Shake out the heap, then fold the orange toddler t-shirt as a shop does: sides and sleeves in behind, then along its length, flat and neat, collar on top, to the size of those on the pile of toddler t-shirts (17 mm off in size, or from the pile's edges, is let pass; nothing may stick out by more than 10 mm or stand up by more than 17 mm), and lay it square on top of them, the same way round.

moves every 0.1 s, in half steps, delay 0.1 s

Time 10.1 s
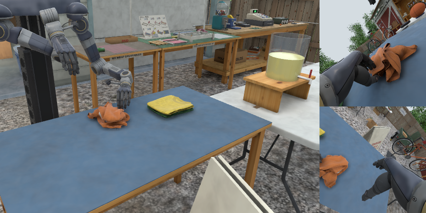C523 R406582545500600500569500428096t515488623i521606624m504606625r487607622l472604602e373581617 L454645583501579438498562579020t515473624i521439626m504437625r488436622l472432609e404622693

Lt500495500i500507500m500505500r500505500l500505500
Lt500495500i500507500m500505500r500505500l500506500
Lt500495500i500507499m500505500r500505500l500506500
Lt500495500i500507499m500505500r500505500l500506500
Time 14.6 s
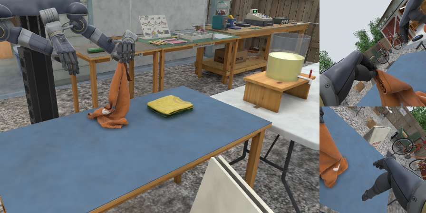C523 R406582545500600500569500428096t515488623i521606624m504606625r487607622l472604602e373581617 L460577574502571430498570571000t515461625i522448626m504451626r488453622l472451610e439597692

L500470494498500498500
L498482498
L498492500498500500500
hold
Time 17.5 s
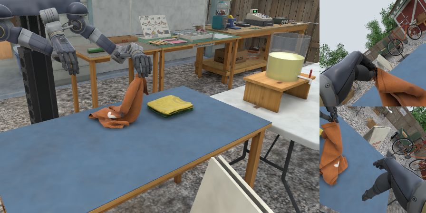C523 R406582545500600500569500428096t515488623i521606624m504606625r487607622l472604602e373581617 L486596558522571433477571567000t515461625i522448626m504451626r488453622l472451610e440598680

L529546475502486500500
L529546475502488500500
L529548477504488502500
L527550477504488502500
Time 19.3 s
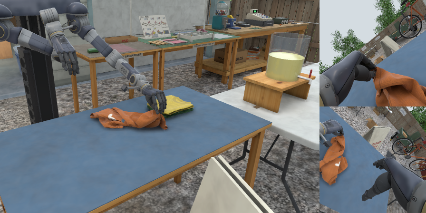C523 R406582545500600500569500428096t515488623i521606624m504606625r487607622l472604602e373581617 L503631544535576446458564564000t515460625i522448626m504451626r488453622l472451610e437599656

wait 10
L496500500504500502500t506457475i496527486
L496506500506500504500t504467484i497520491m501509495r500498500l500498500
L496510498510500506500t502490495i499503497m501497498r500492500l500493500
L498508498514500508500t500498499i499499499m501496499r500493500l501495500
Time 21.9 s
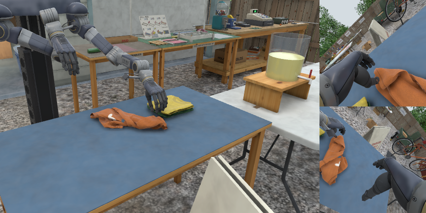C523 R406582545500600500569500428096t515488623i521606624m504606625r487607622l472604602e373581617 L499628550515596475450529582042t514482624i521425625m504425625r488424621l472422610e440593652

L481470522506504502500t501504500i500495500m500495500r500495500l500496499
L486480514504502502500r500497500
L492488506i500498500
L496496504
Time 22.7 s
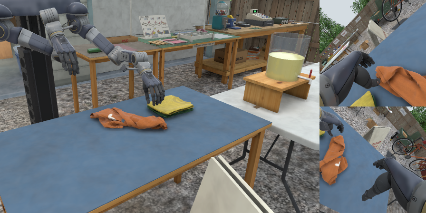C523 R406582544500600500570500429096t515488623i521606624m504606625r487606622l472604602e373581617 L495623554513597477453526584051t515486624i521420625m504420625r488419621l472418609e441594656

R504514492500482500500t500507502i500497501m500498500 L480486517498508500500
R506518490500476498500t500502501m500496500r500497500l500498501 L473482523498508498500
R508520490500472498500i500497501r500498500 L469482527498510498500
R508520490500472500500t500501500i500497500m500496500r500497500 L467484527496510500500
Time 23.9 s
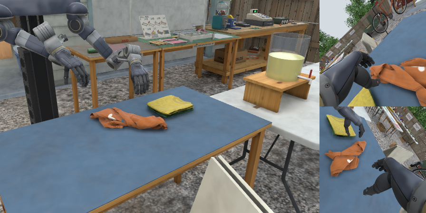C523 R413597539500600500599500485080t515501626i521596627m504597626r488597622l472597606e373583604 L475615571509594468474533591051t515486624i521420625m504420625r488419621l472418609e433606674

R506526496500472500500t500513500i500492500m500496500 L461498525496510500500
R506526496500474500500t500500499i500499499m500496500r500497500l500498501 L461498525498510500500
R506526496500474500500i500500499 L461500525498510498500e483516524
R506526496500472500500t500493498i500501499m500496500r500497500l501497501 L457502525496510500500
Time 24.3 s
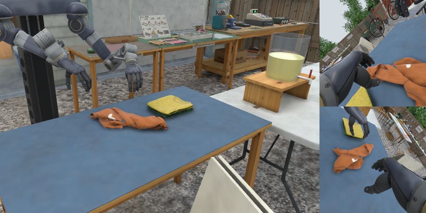C523 R415602538500600500600500503075t515503625i521593626m504594626r488594622l472595607e372585599 L468616576508594466480535591051t515486624i521420625m504420625r488419621l472418609e428611679

R506528498500472500500t500501500i500499500m500499500 L455504525496510500500
R506528498500472498500t501516501i500492501m500495500r500497500l500497501 L455506523498512500500
R506528498500472498500t500501500i500499500m500499500 L453510523498512500500
R508530498500472500500t500511500i500494500m500496500r500496500l500498501e499496478 L453512523498510500500
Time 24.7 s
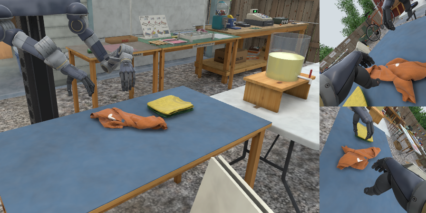C523 R417609537500600500597500525064t516510626i521588626m504590626r488591622l472592608e371586594 L458617581505593463488538592051t515486624i521420625m504420625r488419621l472418609e421616683

R508530500500472500500t499495499i500501499 L451514521496510500500
R508530500500472500500t500503500i500499500r500497500l500497501 L451514521496512500500
R506532502500472500500t501516498i500491500m500492499 L449516521498512500500
R506532502500474498500t500501500i500498500m500499500r500497500l500497500 L447518521498510500500
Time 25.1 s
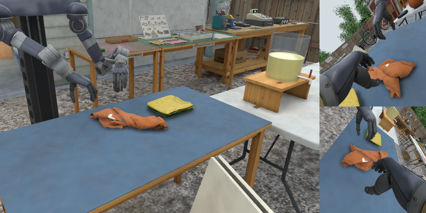C523 R419616538500600500589500545058t515513625i521586626m504586625r488587622l472589609e371586589 L447621585502592460495540591051t515486624i521420625m504420625r488419621l472418609e410621686

R506530502500474498500t501513498i500491499m500494499 L450520519498510500500
R506526502500476500500t499490499i500502499m500501500 L456518517498510500500
R504520502500482500500t500492500i500502500 L466514513498508500500
R502514502500488500500 L478510509
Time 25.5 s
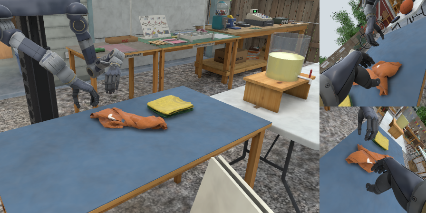C523 R421623538500600500579500561057t515511624i521584625m504584625r488585622l472587609e369586585 L438625589500591458502542591051t515486624i521420625m504420625r488419621l472418609e397625685

Rt500496500 L488504506500502500500
L494500502
hold
hold
hold
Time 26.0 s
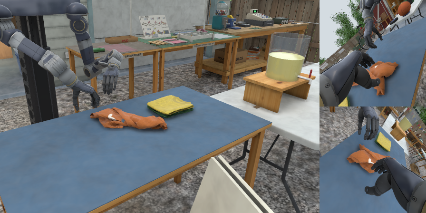C523 R421623538500600500578500562060t515509624i521584626m504584625r488585622l472587609e369586584 L437625589499591458502542591051t515486624i521420625m504420625r488419621l472418609e395626685

hold
hold
R496498502
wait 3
L496506494
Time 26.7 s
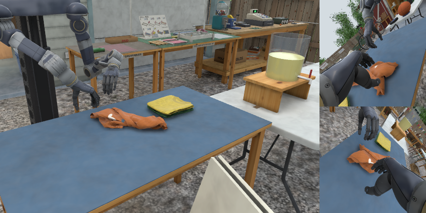C523 R421623538500600500578500562060t515509624i521584626m504584625r488585622l472587609e369586585 L437625589499591458502542591051t515486624i521420625m504420625r488419621l472418609e395626685

L492514486502500500500r500501500
L487524478506500500500
L485532472506500500500m500501500e516496500
L487538472506500500500
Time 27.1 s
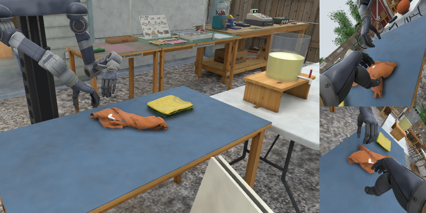C523 R421623538500600500578500562060t515509624i521584626m504584625r488585622l472587609e369586585 L434632584499592461502539592051t515486624i521420625m504420625r488420621l472418609e397625685

L489540474506500498500t500499500l501500500
L489540474506500498500i500501500
L491542478506500500500
L492540482
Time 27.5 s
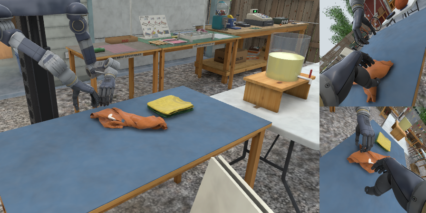C523 R421623538500600500578500562060t515509624i521584626m504584625r488585622l472587609e369586585 L433640579499594466502535594050t515486624i521421625m504420625r488420621l473418609e399625683

L492538486
L494530490
L496518494
L496508498
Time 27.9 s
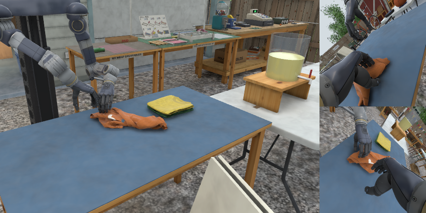C523 R421623538500600500578500562060t515509624i521584626m504584625r488585622l472587609e369586585 L432647576499594466502534594050t515486624i521421625m504420625r488420621l473418609e398625683

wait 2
Lt500501500
hold
Lt500498500i500501500m500501500r500506500l500506500
Lt500489499i500506500m500503500
Lt501479496i500511498m500506499
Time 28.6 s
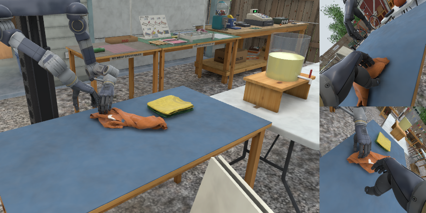C523 R421623538500600500578500562060t515509624i521584626m504584625r488585622l472587609e369586585 L432647576499594466502534594049t515485624i521421625m504421625r488423622l473421609e397625683

L498500500t502475494i500514497m500508498r500504500l500503500
Lt500505501i500499500m500502500r499500500l500500501
L498500502t499514503r500499500
L498500502t499514503i500496502m500501501r500501500l500501500
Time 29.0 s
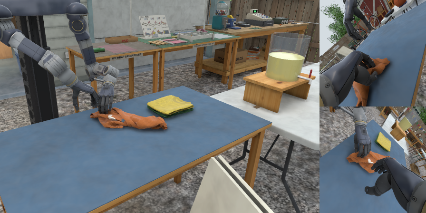C523 R421623538500600500578500562060t515509624i521584626m504584625r488585622l472587609e369586585 L432648576499594466502534594026t516470622i521430624m504427624r487426622l473424609e397625683

hold
L498502500t500497500r500503500
Lt500496500m499500500r500505500l500505500
Lt501485497i500507498m500503499r500505500l500505500
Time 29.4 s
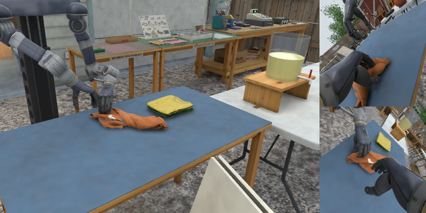C523 R421623538500600500578500562060t515509624i521584626m504584625r488585622l472587609e369586585 L432648576499594466502534594034t515477624i521428625m504428625r488428622l473425609e397625683

L498500502t502475492i500513496m500507498r500505500l500505500
Lt502473491i500515496m501508498l500503500
Lt499509503i500496502m500498501r500501500l500501500
Lt499511504i500496502m500498501r500503500l500504500
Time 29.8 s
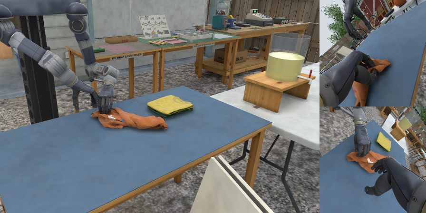C523 R421623538500600500578500562060t515509624i521584626m504584625r488585622l472587609e369586585 L432648576499594466502534594006t516457619i521438623m504434624r488433622l473431609e397626683

L498500500t500504502i500501500m500501500r500504500l500504500
Lt501492498i500506499
L498500502t502482494i500510497m500506499
L498502502t503475489i499514496m500508498r500502500l500502500
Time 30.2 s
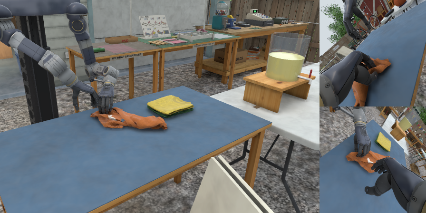C523 R421623538500600500578500562060t515509624i521584626m504584625r488585622l472587609e369586585 L432648576499594466502534594009t516460621i521439624m504434624r488437622l472435609e397626683

Lt503474486i499516494m500509497r500502500
Lt503477488m500508498r500503500l500503500
Lt503476487i500518493m500508498r500503500l500503500
L498502500t503475486i500519493r500503500l500503500
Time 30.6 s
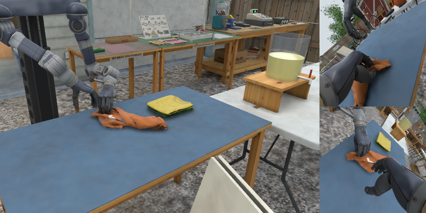C523 R421623538500600500578500562060t515509624i521584626m504584625r488585622l472587609e369586585 L432649576499594466502534594001t517455620i521439624m504439623r488440622l472438609e397626683

Lt503474485i499520492m501508497r500503500l500503500
Lt503473484i498522492m501509497r500503500
L498502502t503472483l500502500
Li500523491m500509497
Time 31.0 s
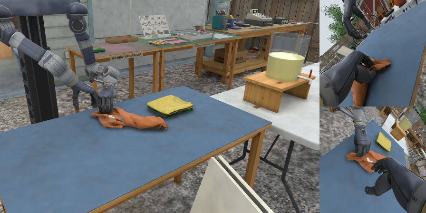C523 R421623538500600500578500562060t515509624i521584626m504584625r488585622l472587609e369586585 L432649576499594466502534594000t517455621i520439625m505441624r487443622l472441609e397626683

Lt504471482i500523490m500510496r500502500l500502500
Li498523490
Lt502470482r500502500l500502500
Lt503470482i490518492m500510496r500502500
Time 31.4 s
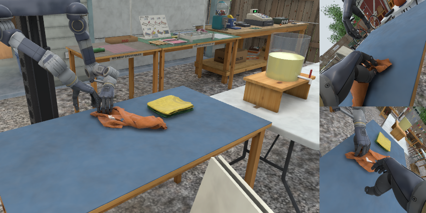C523 R421623538500600500578500562060t515509624i521584626m504584625r488585622l472587609e369586585 L432649576499594466502535594000t516453620i530444624m504441624r487445622l472443609e396626683

hold
Li491519492l500501500
Lt507472483i494521491m502512495
Li497522490
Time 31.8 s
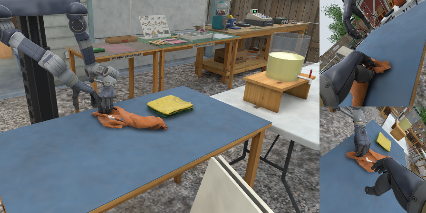C523 R421623538500600500578500562060t515509624i521584626m504584625r488585622l472587609e369586585 L432649576499594466502535594000t511452620i521442625m503440625r487445622l472444609e396626683

Li498523490m502513494r500502500l500501500
Lt507472483i494521490m500514494
Li496522490
Lr500502499
L498502500t508471482i497523489l501501500
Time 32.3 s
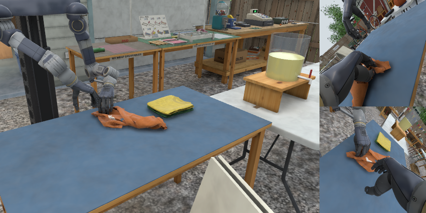C523 R421623538500600500578500562060t515509624i521584626m504584625r488585622l472587609e369586585 L432649576499594466502534594000t511451620i521442625m503440626r487446622l472445609e396626683

hold
hold
L500490504
L500478508
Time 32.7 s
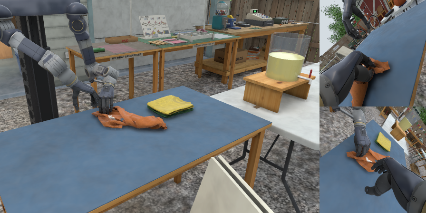C523 R421623538500600500578500562060t515509624i521584626m504584625r488585622l472587609e369586585 L432649576499594466503534594000t510451620i520442625m502439626r487446622l473446609e397626683

L500466512
L502456516
L503456522500496498500m502515493
L503462526502492500500
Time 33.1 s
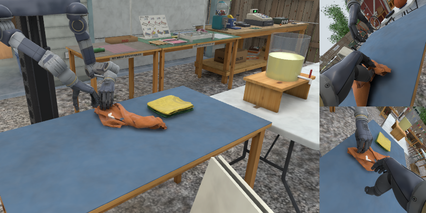C523 R421623538500600500578500562060t515509624i521584626m504584625r488585622l472587609e369586585 L433640580500594466501534594000t510451620i520442625m502439626r487447622l473446609e396626683

L503466528504488502500
L505470534506484500500
L505472540508482500500
L507474544508482500500
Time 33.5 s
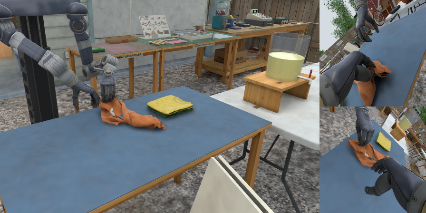C523 R421623538500600500578500562060t515509624i521584626m504584625r488585622l472587609e369586585 L434633589503595470489530595000t510451620i520442625m502439626r487447622l473446609e391627683

L509480544506482500500
L509486542506484500500
L505490534504488500500
L503494524504492500500
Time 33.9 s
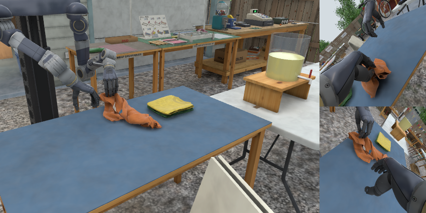C523 R421623538500600500578500562060t515509624i521584626m504584625r488585622l472587609e369586585 L436630596506596474479527594000t510451620i520442625m502439626r487447622l473446609e383627681

L500498514
hold
hold
hold
hold
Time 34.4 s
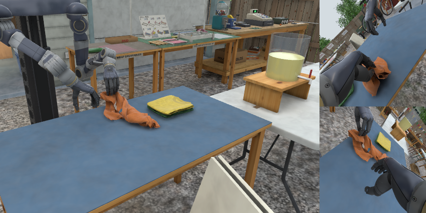C523 R421623538500600500578500562060t515509624i521584626m504584625r488585622l472587609e369586585 L437630598506597475478526594000t510451620i520442625m502439626r487447622l473446609e382627680

hold
R506500512t500501500i500499500m500499500r500499500l500499500
R515502526t500503500i500497500m500497500r500497500l500497500
R523506539500498500500t500508500m500498500
R529512549t500503500m500497500r500497500l500496500
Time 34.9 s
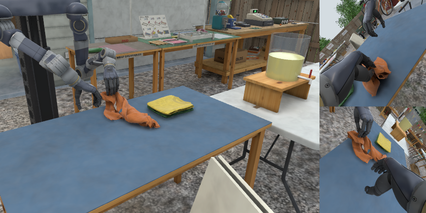C523 R424624543500600500578500562055t515512624i521582626m504582625r488583622l472584609e370587588 L437630598506597475478526594000t510451620i520442625m502439626r487447622l473446609e382627680

R531516553500498500500t500507500i500496500r500497500e505502532
R531520549500496498500t501516498i500490499m500494499r500496500l500497500e505500530
R529522547t500501500i500499500m500499500l500498500
R525526545500498500500t500511498i500494499m500495499r500496500l500496500
